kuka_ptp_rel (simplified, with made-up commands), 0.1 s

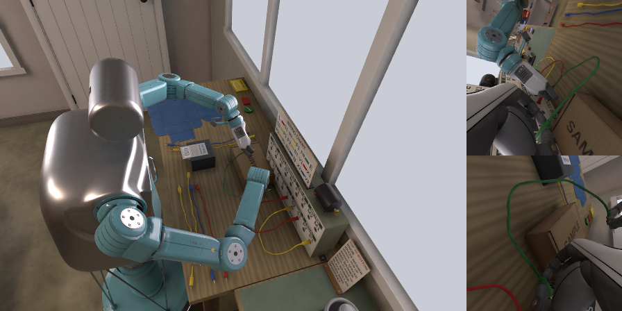R joints 61 14 -62 83 48 -65 -43, 563 0 825, 42 -17 -89, 2 98 -18, 2, tips 18 34 106, 19 57 108, 7 45 63. L joints 74 50 -70 104 81 -50 -48, 543 149 914, 43 1 -90, -2 100 0, 2, tips 17 -34 106, 18 -58 107, 7 -45 63. Torso joints 271. Base. Camera 208 -641 1800, 22 65 -73, 96 -29 3

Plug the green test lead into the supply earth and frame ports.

R: PTP_REL {A1 0.84, A2 -1.28, A3 0.27, A4 -3.98, A5 1.15, A6 1.22, A7 -2.49}
R: GRIP(0.0)
R: SET_thumb({thumb_x -0.5, thumb_y 1.4, thumb_z -1.1})
R: SET_index({index_x 0.0, index_y -1.0, index_z -0.6})
L: PTP_REL {A1 0.27, A2 -0.99, A3 0.16, A4 -1.95, A5 0.71, A6 -0.25, A7 -1.30}
L: GRIP(0.0)
